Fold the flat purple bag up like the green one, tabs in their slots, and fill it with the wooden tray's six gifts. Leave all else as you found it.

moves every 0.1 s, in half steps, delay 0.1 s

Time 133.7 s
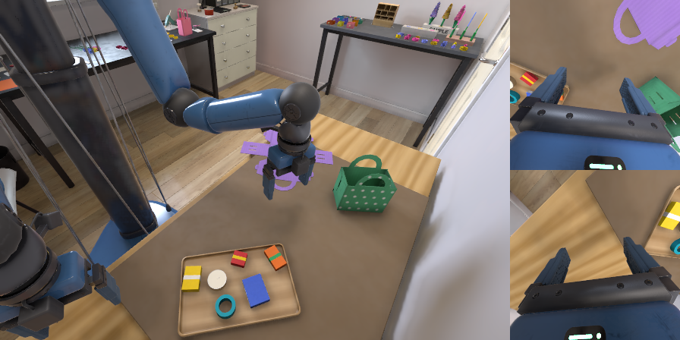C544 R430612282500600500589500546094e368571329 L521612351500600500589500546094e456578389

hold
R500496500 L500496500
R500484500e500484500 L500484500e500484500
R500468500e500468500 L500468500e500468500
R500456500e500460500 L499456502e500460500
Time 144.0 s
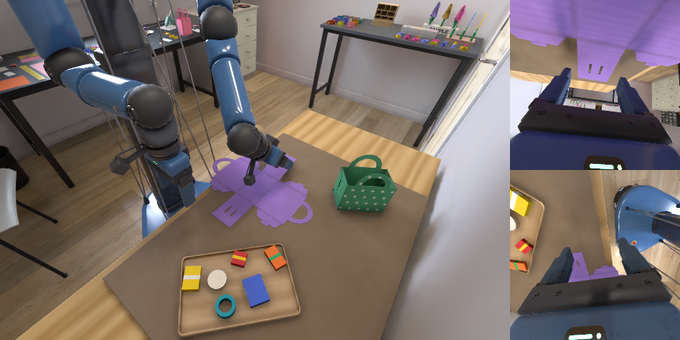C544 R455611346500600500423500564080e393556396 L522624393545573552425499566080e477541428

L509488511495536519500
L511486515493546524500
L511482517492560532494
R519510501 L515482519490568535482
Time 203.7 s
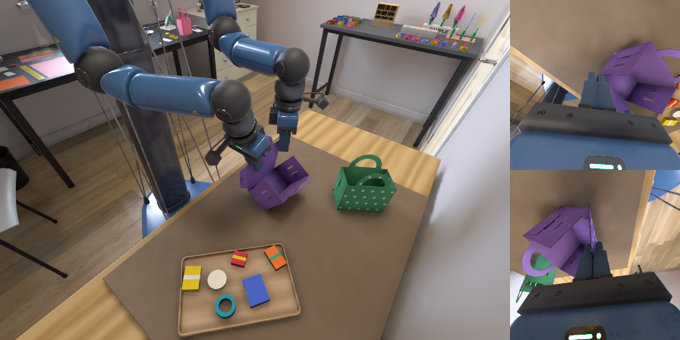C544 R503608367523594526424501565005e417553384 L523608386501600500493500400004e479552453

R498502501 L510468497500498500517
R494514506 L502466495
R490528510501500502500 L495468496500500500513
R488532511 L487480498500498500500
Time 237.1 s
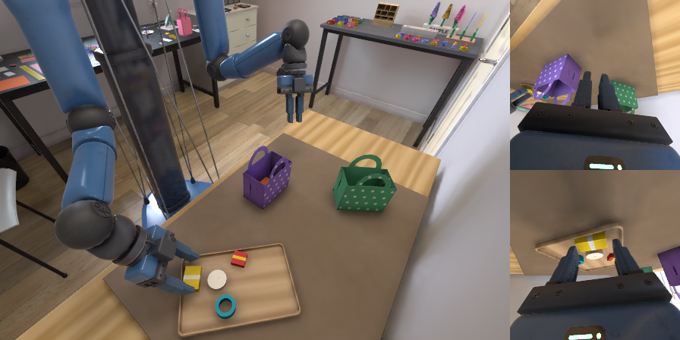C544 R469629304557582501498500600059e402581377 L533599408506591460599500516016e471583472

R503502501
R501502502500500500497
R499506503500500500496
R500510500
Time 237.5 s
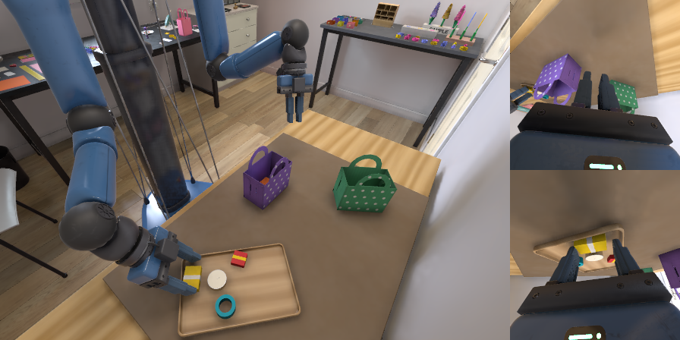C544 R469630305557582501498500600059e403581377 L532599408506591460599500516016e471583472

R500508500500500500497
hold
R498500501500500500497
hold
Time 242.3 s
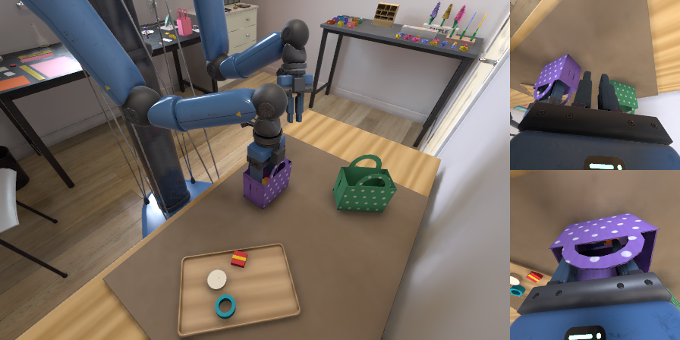C544 R509619366500600500566500575057e432575385 L532599408506591460599500515016e471583472

R503428498487500484500
R503408498480500477500
R502406492475500472500
R494422473473500472500
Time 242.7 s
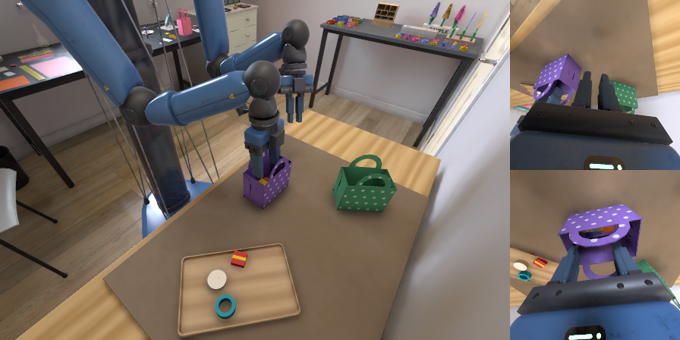C544 R510606366511599491566500575057e430576386 L533599408506591460599500515016e471583472

R485450449476500472500
R473490419481500478500
R466526398484500484497
R461542389488500486500
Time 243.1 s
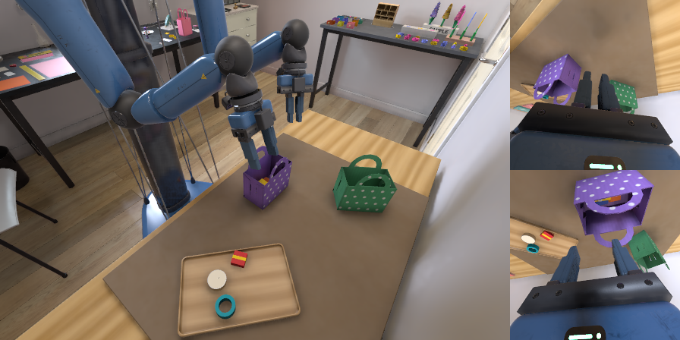C544 R507595355530592474566500575057e421579387 L533599408506591460599500515016e471583472

R459544390488500486500
R459542390487500484500
R459542390485500485500
R460542392485500485500
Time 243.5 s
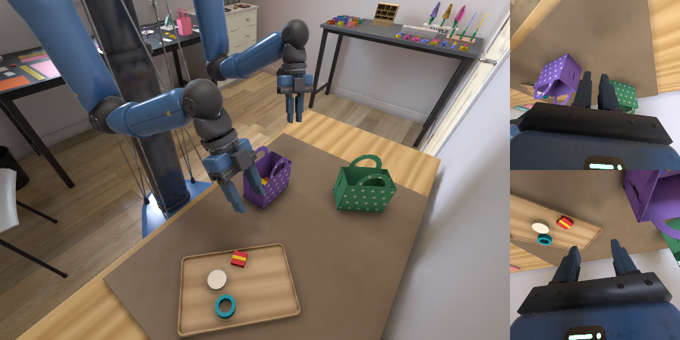C544 R498605331540585466565499576054e409582386 L532599408506591460599500515016e471583472

R459542393487500484497
R459542390488500486496
R460542394488502486500
R467534413489502488500
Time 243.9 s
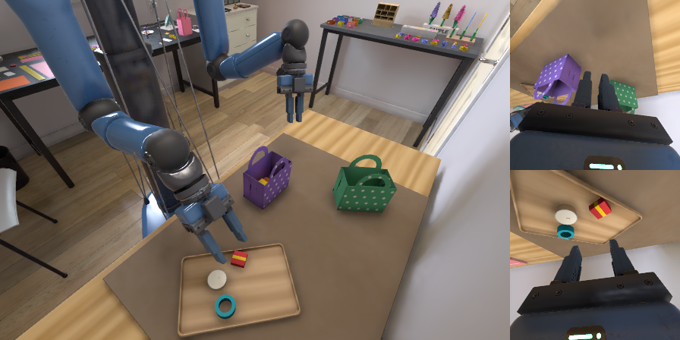C544 R489614307549577459565500576050e404582385 L532599408506591460599500515016e471583472

R476524436491500491500
R488512466
hold
R500500500500502500503
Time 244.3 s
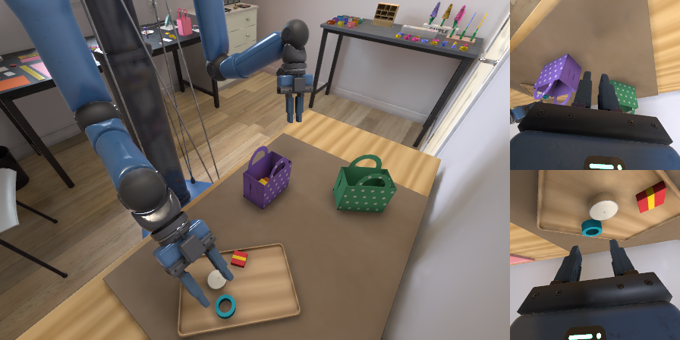C544 R484619293554571454565500576050e404582383 L532599408506591460599500515016e471583472

hold
hold
hold
R498500501500500500503
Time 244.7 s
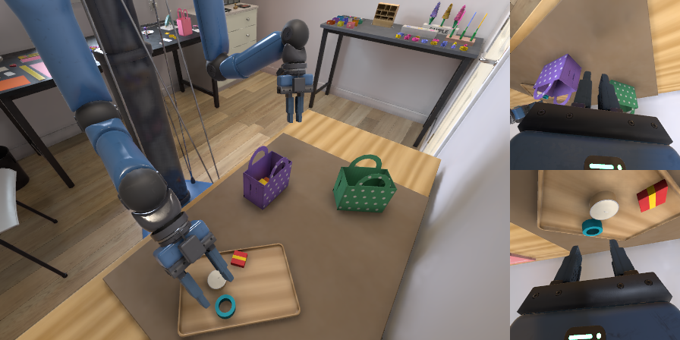C544 R484619292553571454566500575050e404582383 L532599408506591460599500515016e471583472

hold
hold
hold
R512524489
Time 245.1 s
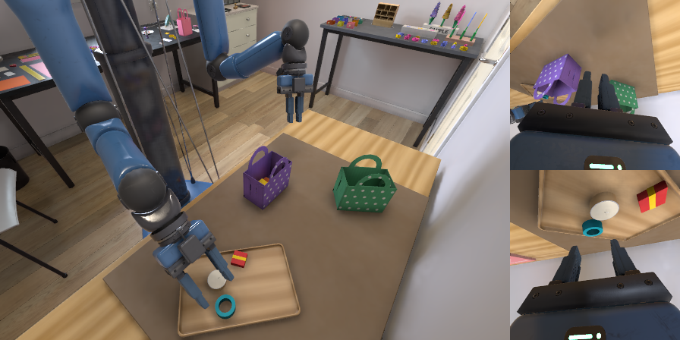C544 R484620293553571454566500575053e403582383 L532599408506591460599500515016e471583472

R522548478
R522550481
R516536487500498500497
R510522492500498500496
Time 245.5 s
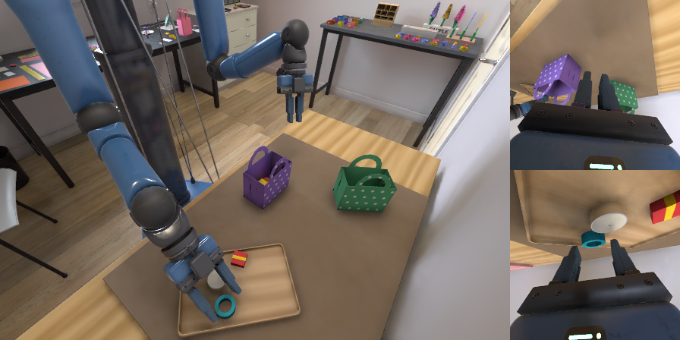C544 R488629289553571454566500575050e407581379 L533599408506591460599500516016e471583472

R503510496
R500504500500500500497
hold
R500498500500500500497
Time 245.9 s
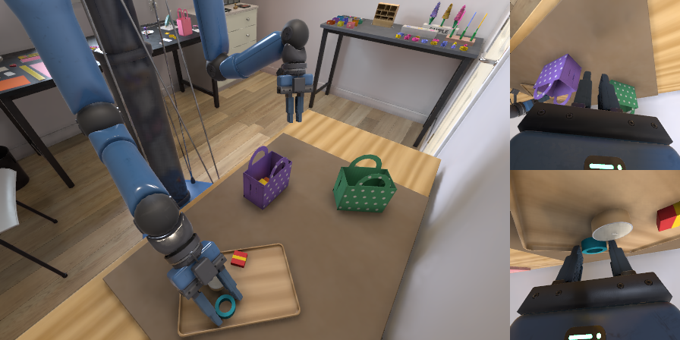C544 R489631288554571454565500576046e408581377 L532599408506591460599500515016e471583472

hold
R500500500500500500497
hold
R501498502500500500511
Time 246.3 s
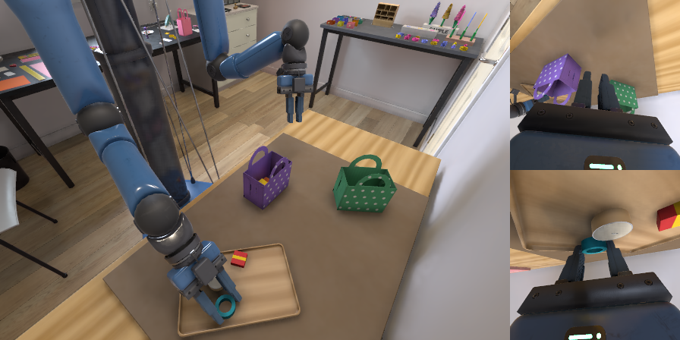C544 R489631288554571454565500576040e408581377 L533599408506591460599500516016e471583472

hold
R500500500
hold
hold
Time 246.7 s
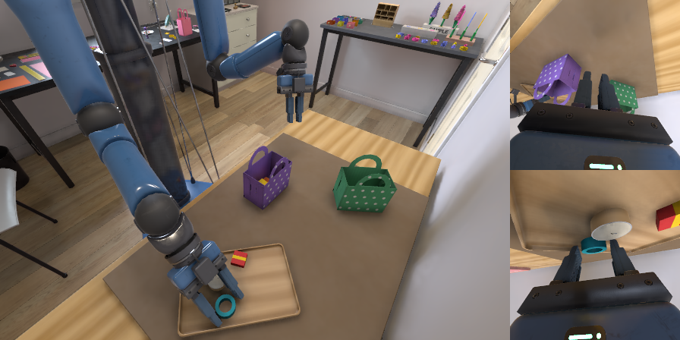C544 R489631288554571454565500576051e408581377 L532599408506591460599500515016e471583472

hold
R489478509
R480456518498502501500
R478448519
R482452517
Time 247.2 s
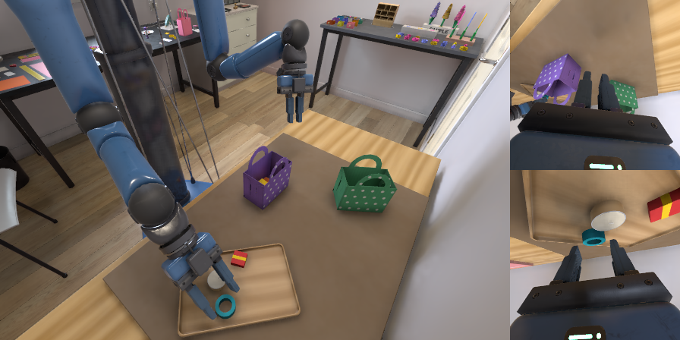C544 R486625290553571453566501575051e406581380 L533599408506591460599500515016e471583472

R490470510
L500500500
hold
hold
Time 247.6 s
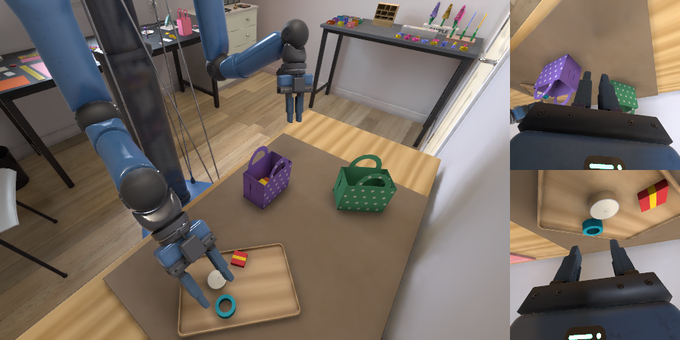C544 R484619292553571453566501575051e404582383 L532599408506591460599500515016e471583472

R510526490
R520548482501500497500
R520548482
R515536485500500500497
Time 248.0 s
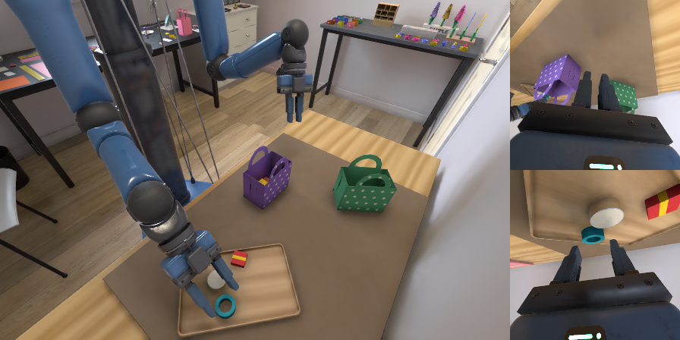C544 R487626290554570454566500575051e406581380 L532599408506591460599500516016e471583472

R510522492500498500496
R505510497
R500504500500500500500
R498500501500500500497
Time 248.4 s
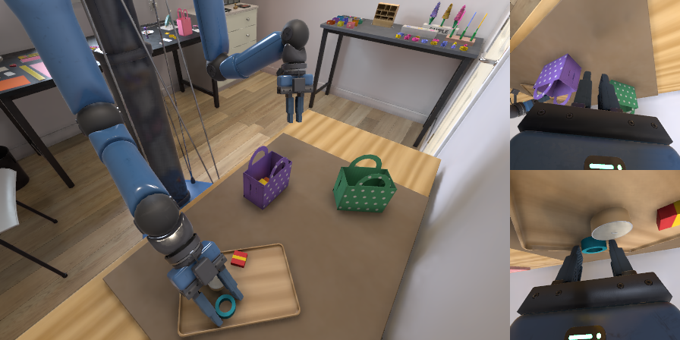C544 R489631288554570454565500576047e408581378 L532599408506591460599500515016e471583472

hold
R500500500500500500497
hold
R500500500500500500497
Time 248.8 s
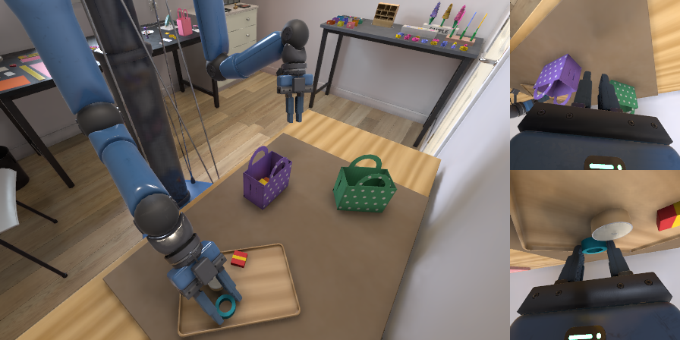C544 R489631288554570454565500576041e408581378 L532599408506591460599500515016e471583472

hold
hold
R495468507
R494434517
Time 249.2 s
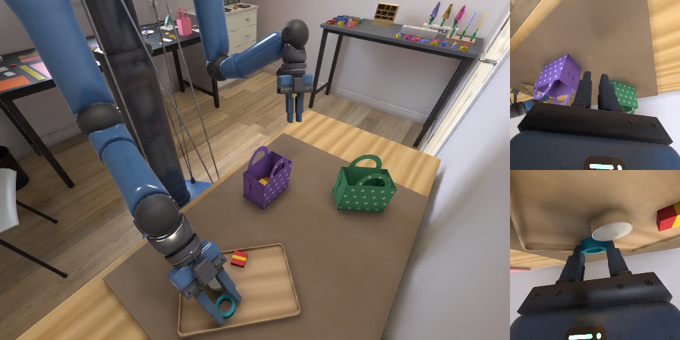C544 R489630288554570454565499576039e408581378 L532599408506591460599500516016e471583472

R504420544502500503500
R519420572503500505500
R532422590505500504500
R538424600506500506500
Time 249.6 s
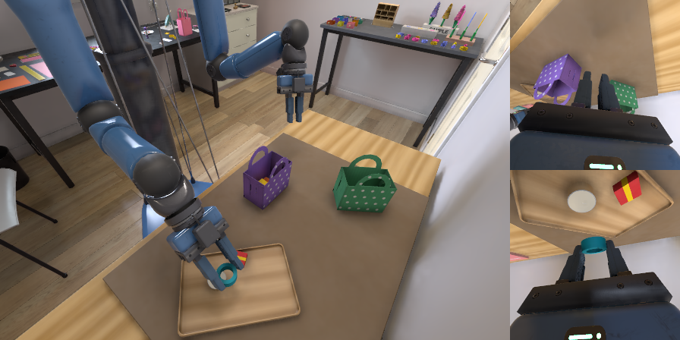C544 R491613300552572455565500576039e405582383 L532599408506591460599500515016e471583472

R540426604507500508500
R542428605507500508500
R542438609509500509500
R542452616511500512500
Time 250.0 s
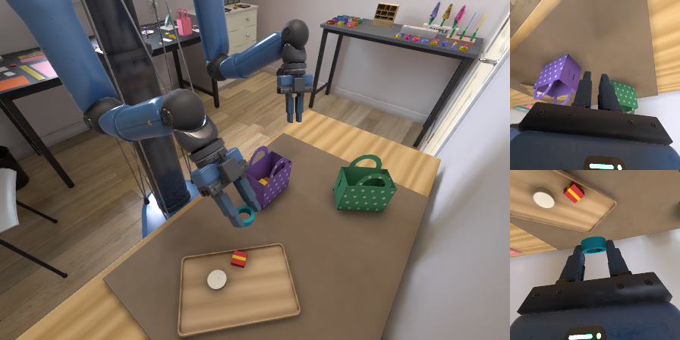C544 R499597323548577458566500575039e407582386 L532599408506591460599500516016e471583472

R545468622514500517500
R548480627518500520500
R547490630519500522500
R542494625519500522500
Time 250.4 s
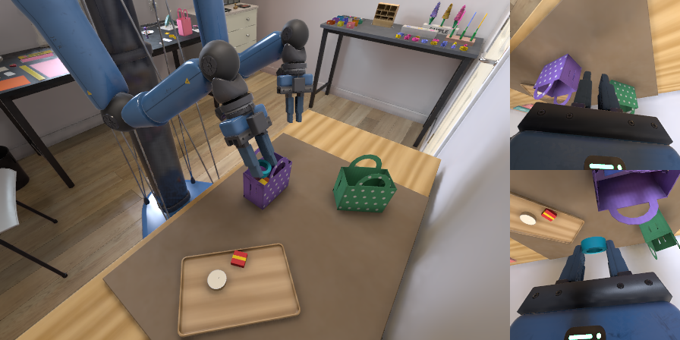C544 R509591349537587467566500575039e418580387 L532599408506591460599500516016e471583472

R536496606518500520500
R526498579515500515500
R515498544
hold
